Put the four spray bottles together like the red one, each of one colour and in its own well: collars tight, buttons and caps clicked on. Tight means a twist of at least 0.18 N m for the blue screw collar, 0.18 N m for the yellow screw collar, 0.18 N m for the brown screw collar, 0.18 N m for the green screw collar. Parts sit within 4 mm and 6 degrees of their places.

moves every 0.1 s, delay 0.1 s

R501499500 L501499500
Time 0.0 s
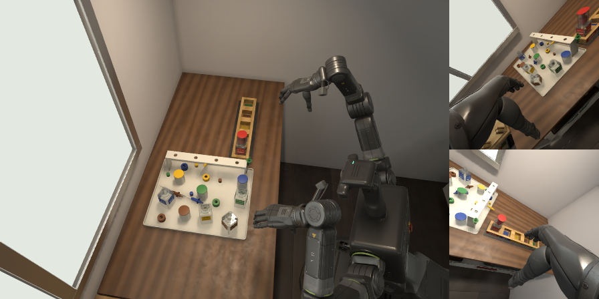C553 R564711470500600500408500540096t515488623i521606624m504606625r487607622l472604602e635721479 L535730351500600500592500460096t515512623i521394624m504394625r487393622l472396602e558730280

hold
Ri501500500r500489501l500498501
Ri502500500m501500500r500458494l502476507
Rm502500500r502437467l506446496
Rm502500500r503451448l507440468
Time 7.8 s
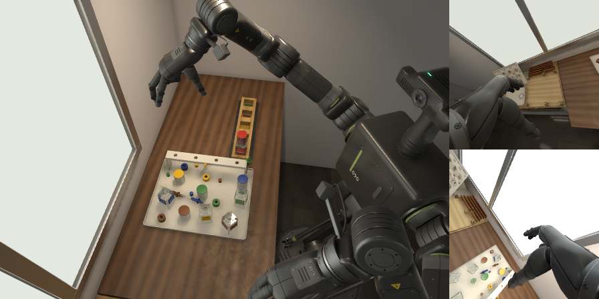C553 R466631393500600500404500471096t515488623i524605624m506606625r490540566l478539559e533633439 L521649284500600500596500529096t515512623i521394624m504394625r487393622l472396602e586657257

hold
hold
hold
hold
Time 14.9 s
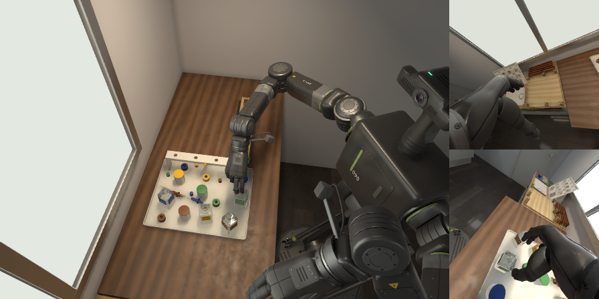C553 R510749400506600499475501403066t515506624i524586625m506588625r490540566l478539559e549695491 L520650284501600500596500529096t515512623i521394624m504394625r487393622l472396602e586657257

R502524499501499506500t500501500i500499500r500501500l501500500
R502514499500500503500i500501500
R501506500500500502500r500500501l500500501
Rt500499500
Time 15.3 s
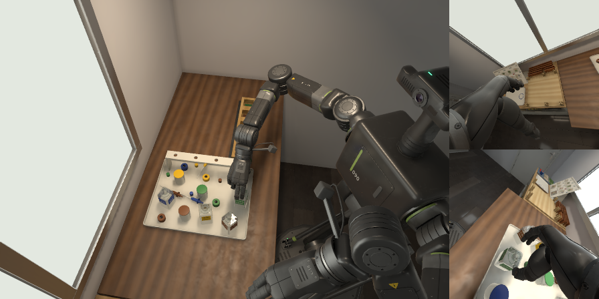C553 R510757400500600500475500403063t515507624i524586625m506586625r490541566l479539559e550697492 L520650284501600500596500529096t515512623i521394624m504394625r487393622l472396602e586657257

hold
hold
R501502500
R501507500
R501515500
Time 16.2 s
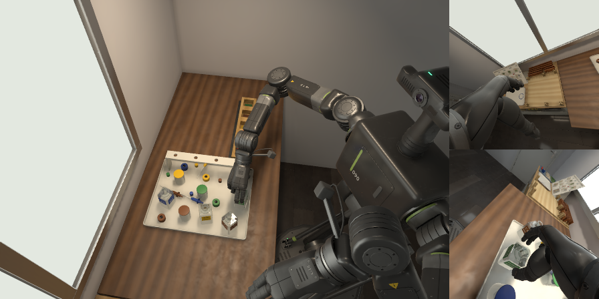C553 R510767400500600500475500403063t515508624i524586625m506585625r490540567l479539560e550701491 L520650284501600500596500529096t515512623i521394624m504394625r487393622l472396602e586657257

R501507500t500505500i500495500m500495500
R501502500t500505500i500495500m500495500
R501500500500499500500t500504500i500495500m500495500
R501499500500500500500t500504500i500495500m500495500
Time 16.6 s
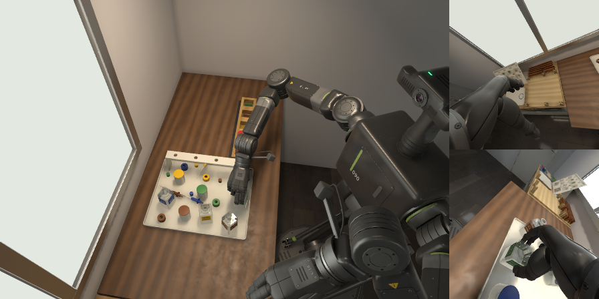C553 R510769400500600500476500403050t515514624i524579625m506579625r490540567l479539560e550702490 L520650284501600500596500529096t515512623i521394624m504394625r487393622l472396602e586657257

Rt500504500i500495500m500495500
Rt499500500i500499500m500499500
Rt500508499i500497500m500497499r500500498l500500499
Rt501517498i499494499m500494498r500500497l500500497
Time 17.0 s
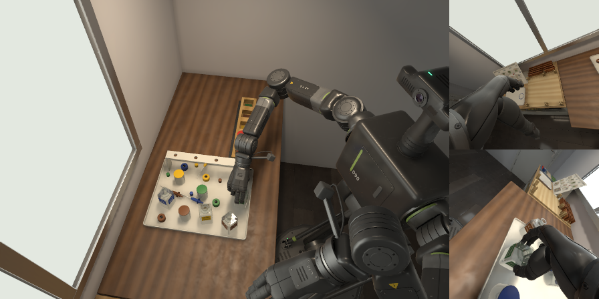C553 R510769400500600500475500403047t515514624i524577625m506577626r490540566l479539560e550702490 L520650284501600500596500529096t515512623i521394624m504394625r487393622l472396602e586657257

Rt502521496i499491498m500491497r500500497l501500497
R500498500r500500497
R500492500t501521496i499489498m500489497r500500497l501501497
R501484501500501500500r500500497
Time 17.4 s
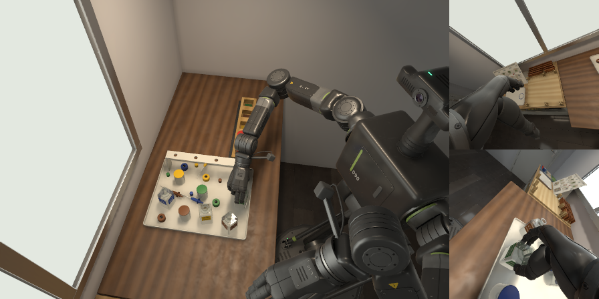C553 R510768400500600500475500403045t515517624i524576625m506576625r490540562l479539556e550701490 L520650284501600500596500529096t515512623i521394624m504394625r487393622l472396602e586657257

R502471503500502500500r500500497l500500498
R502460507500502500500r500500497l500500498
R502452513500504500500
R503449520500506500500
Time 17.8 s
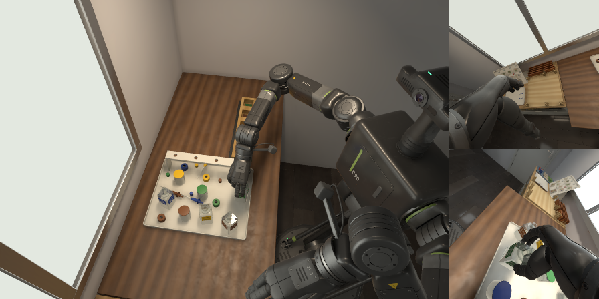C553 R511753403500600500472500404045t515516624i524576625m506576625r491540559l479540553e553695494 L520650284501600500596500529096t515512623i521394624m504394625r487393622l472396602e586657257

R504452527500508500500t502521496r499501498l500501498
R504456534500509500500
R505463540500511499500
R506468545501513499500r500502499l500501499
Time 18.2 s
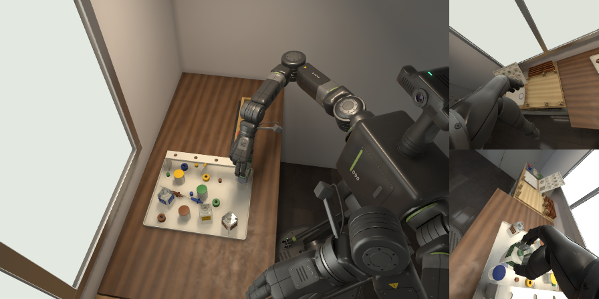C553 R512735417500600500459500409045t516516624i524576625m506576625r490541557l479541551e566685503 L520650284501600500596500529096t515512623i521394624m504394625r487393622l472396602e586657257

R506474548501514500500
R506478551500515500500e551477514
R505484553500516500500
R505488554500516500500
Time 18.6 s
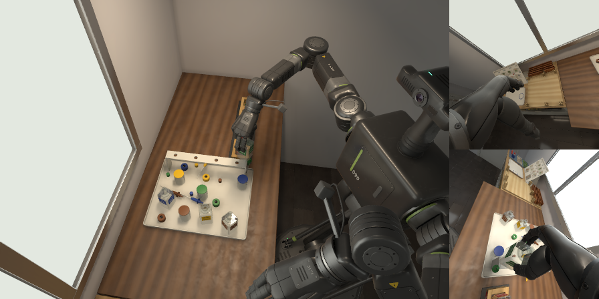C553 R514726438500600500440500420045t516516624i524576625m506576625r490542556l478542551e586675508 L520650284500600500596500529096t515512623i521394624m504394625r487393622l472396602e586657257

R506492555500516500500
R506494555500516500500
R506497554501516499500
R505499554501516499500e532494497
